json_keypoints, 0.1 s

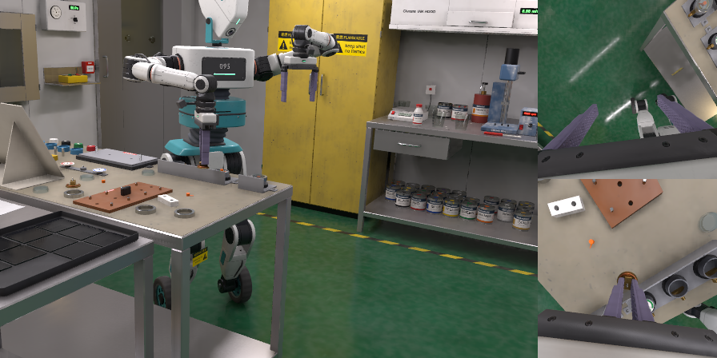R 558 -273 91, 1 -1 -100, -98 21 -1, 15. L 382 220 272, 0 0 -100, 0 -100 0, 128. Base. Camera 2217 -1032 512, -82 51 -25, 51 86 5
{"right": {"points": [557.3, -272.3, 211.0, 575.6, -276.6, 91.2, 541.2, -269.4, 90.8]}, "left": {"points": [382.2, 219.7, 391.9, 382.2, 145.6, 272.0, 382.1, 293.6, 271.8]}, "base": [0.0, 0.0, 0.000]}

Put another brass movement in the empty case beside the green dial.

{"right": {"points": [527.6, -263.5, 223.0, 537.8, -264.1, 103.0, 517.8, -263.3, 103.0]}, "left": {"points": [382.0, 219.3, 392.1, 382.0, 145.3, 272.2, 381.9, 293.3, 272.1]}}
